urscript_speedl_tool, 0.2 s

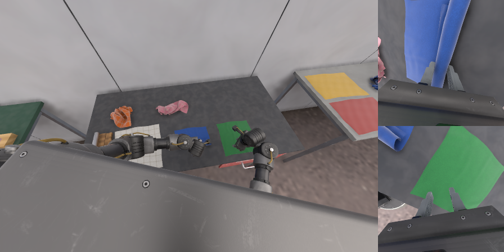R 302 749 308, -5 97 26, 58 -19 80, 40. L 26 798 312, -7 90 43, 12 44 -89, 31. Base. Head 12 60. Camera 1622, 0 87 50, 100 0 0

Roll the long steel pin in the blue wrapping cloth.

speedl(in_tool([0.000, 0.000, 0.000, 0.00, 0.00, 0.00]), a=5) # right
rq_move(162) # right
speedl(in_tool([0.001, -0.008, 0.002, -0.31, 0.00, 0.00]), a=5) # left
rq_move(196) # left
set_base([0.000, 0.000, 0.00])
set_head([0.00, 0.00])
